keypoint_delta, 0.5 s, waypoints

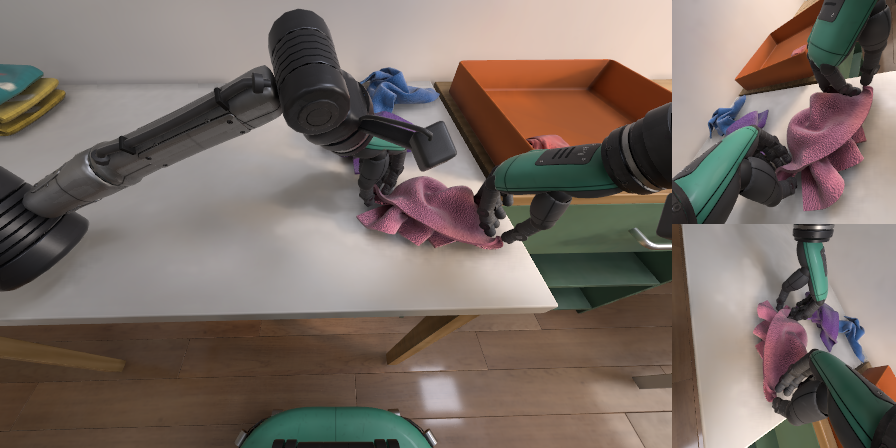R 223 266 187, 17 99 -4, -66 14 74, 7, tips 15 35 125, 21 56 126, 4 59 126, -13 59 122, -28 61 109. L 63 272 263, 2 100 0, -66 1 -75, 19, tips 15 -30 124, 21 -64 126, 4 -63 125, -13 -64 122, -28 -65 109. Base. Head 0 32. Camera 1087, 0 80 59, 100 0 0

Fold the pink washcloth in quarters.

R497503504495501504505499493t499510500i501491499m500488500r500489500l500490500 L500502500512500514488501487t500492500i500511500m500511500r500512500l500510500 B500500500
